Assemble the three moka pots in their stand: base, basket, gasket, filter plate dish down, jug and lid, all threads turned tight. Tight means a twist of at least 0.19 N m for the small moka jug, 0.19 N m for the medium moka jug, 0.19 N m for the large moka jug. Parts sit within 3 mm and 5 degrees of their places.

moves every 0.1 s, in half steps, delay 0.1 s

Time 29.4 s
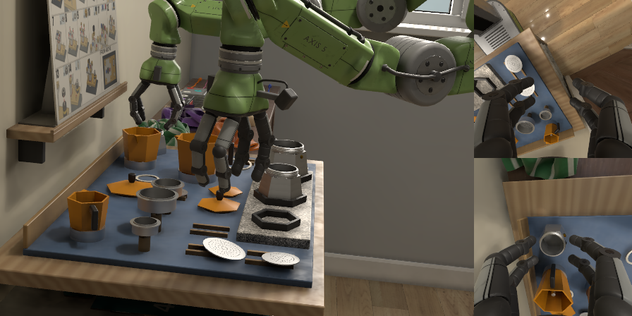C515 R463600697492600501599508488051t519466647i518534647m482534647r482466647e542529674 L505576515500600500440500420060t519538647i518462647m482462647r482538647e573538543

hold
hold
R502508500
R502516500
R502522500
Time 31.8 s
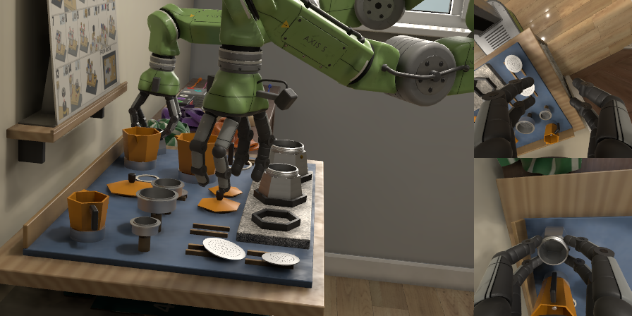C515 R462606697491600502599509487031t519477647i518524646m482524646r482475646e541531674 L505576515500600500440500420060t519538647i518462647m482462647r482538647e573538543

hold
R514474498
R525448493
R542422477
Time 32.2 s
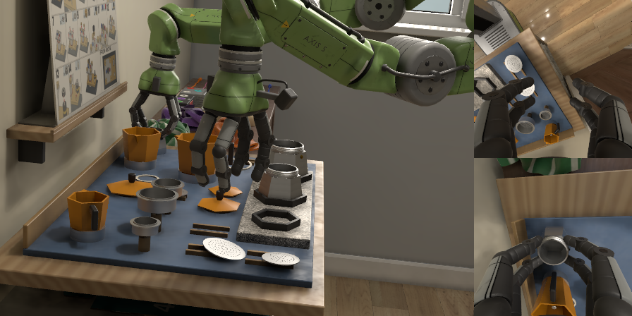C515 R463605697491600501599509487031t519477647i518524646m482525647r482476646e542531674 L505576515500600500440500420060t519538647i518462647m482462647r482538647e573538543

R557408457
R566412430
R568424407
R566442391
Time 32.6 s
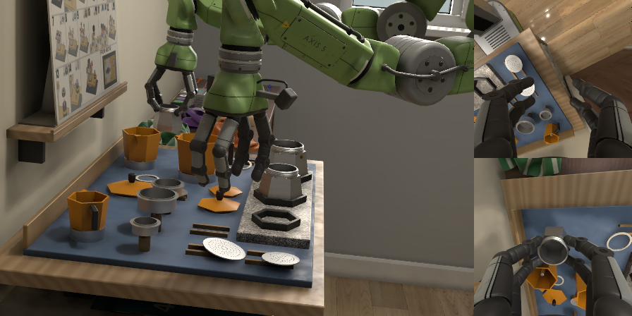C515 R473588689490599502599510487030t519477647i518524646m482525647r482476646e554536668 L505576515500600500440500420060t519538647i518462647m482462647r482538647e573538543

R561454384
R561464382
R560468380
R560472378
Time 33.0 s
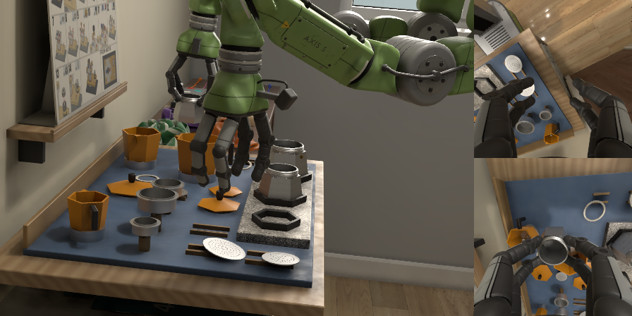C515 R486578666490599502599510487030t519477647i518524646m482525647r482476646e566539657 L505576514500600500440500420060t519538647i518462647m482462647r482538647e573538543

R560476378
R560486376
R560498376
R560512378
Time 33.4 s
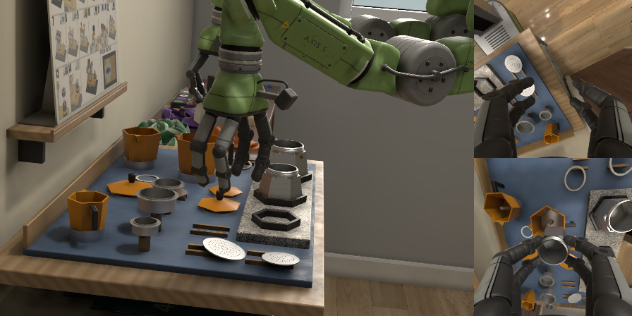C515 R498574641490599502599510487030t519477647i518524646m482525647r482476646e576539648 L505576514500600500440500420060t519538647i518462647m482462647r482538647e573538543

R560524378
R560534380
R559538382
R559540384
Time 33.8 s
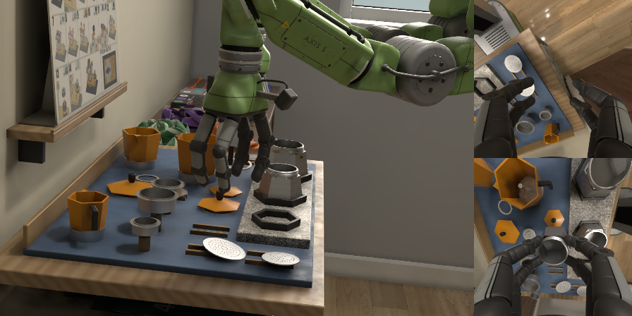C515 R509578616490600502599510487030t519477647i518524646m482525647r482476646e582544641 L505576514500600500440500420060t519538647i518462647m482462647r482538647e573538543

R557540384
R557538386
R554536393
R546534410
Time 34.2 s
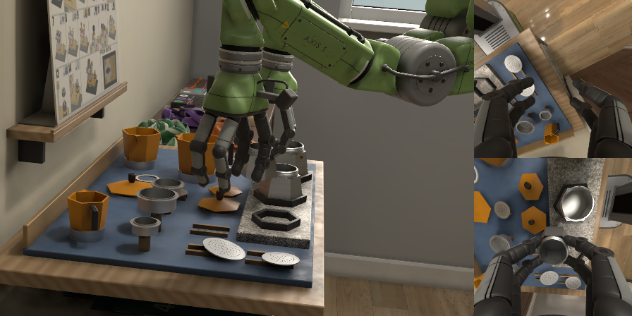C515 R521587592491600503599510487030t519477647i518524646m482525647r482476646e586550633 L505576514500600500440500420060t519538647i518462647m482462647r482538647e573538543

R536534431
R523532459
R510526485
R504516500
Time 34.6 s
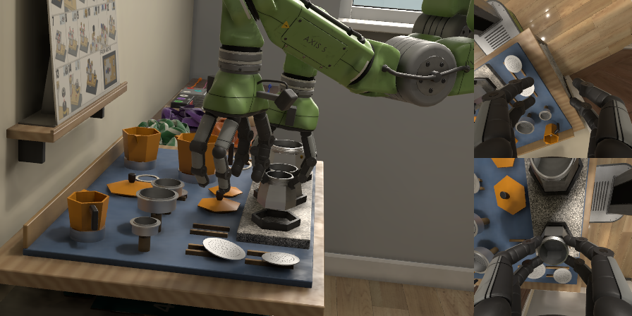C515 R528594576491600502599509487030t519477647i518524646m482525647r482476646e587553628 L505576514500600500440500420060t519538647i518462647m482462647r482538647e573538543

R502506502
hold
hold
hold
